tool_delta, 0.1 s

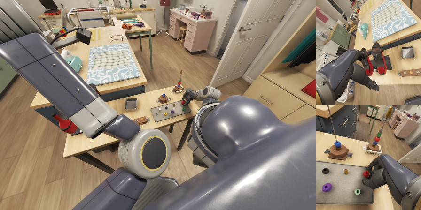R 181 577 514, -34 94 -1, -3 0 100, 19, tips 15 23 124, 15 70 126, 6 44 74, -10 40 66, -22 39 59. L -284 254 287, 0 100 0, 63 0 -77, 96, tips 15 12 123, 21 -106 124, 4 -106 125, -13 -107 122, -28 -104 102. Camera 598, 0 76 65, 100 0 0

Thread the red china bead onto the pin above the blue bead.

R500499500500500500498t500502500i500496500m500500500r500499500l501500499 L500500500500500500500
